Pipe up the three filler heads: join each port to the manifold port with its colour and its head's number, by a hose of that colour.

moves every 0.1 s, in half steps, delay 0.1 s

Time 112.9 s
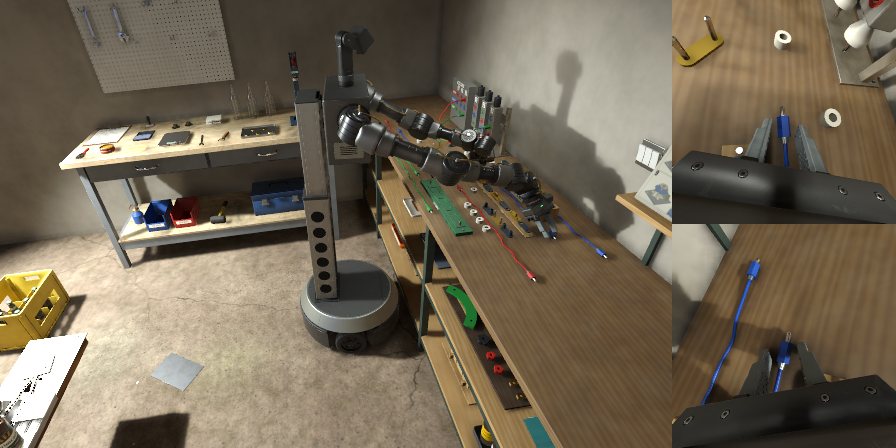C534 R686736555542576451417511445037e592670575 L664736706515576563599490488033e591682712

hold
hold
R500502502500500500463 L500502502500500500467
hold
hold
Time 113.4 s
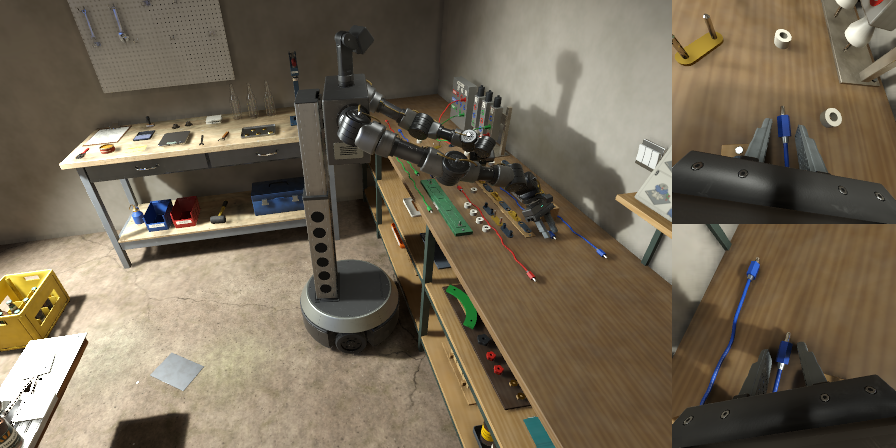C534 R686736555542576451417511445036e592670576 L664736706515576563599490488029e591682712

hold
L500500500
hold
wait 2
R499480496503500493500 L500478500499500492500
R495458497506502489500 L500458500498500486500
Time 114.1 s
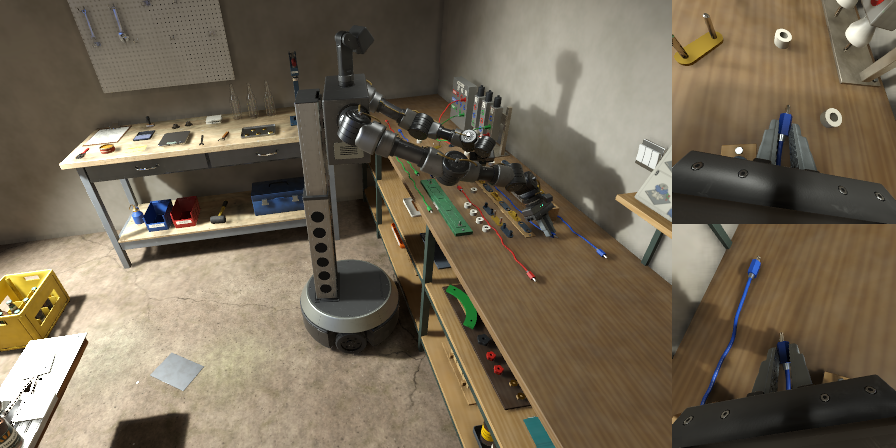C534 R687736556542576451417511445016e592670576 L664736706515576563599490488016e591682712

R491438495508502487500 L494444499500500484500
R486430498506500489500 L486448498500500486500
R482430501 L481458497
R478434503501500496500 L480468499499498496500
R478442503 L481476497
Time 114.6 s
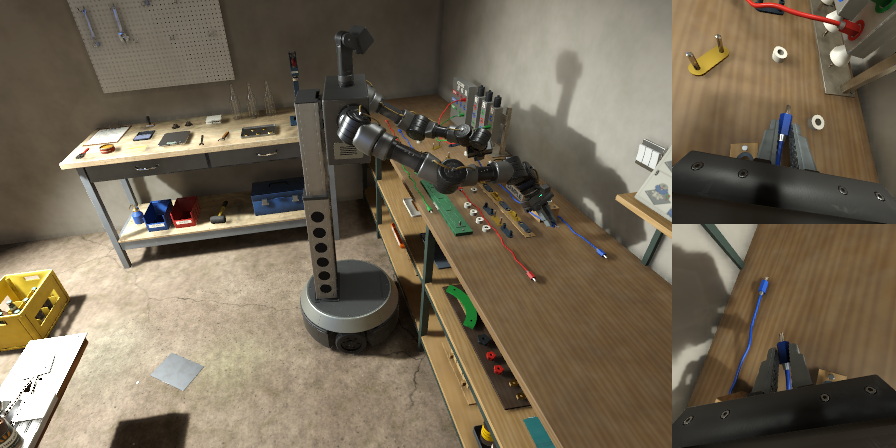C534 R684723555548575455418520446016e587672563 L662725705523575562597479488016e589686721

R482452501 L484482498
R488470502 L490488499
R494486501 L494494501
hold
hold
